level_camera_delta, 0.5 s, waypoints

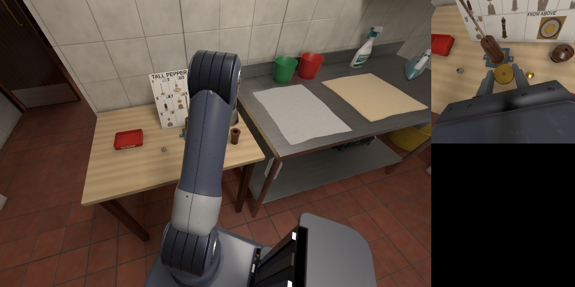R -49 611 658, -44 71 55, 78 0 63, 42. Camera 745, 0 75 66, 100 0 0

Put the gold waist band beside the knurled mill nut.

R521601484500500500491
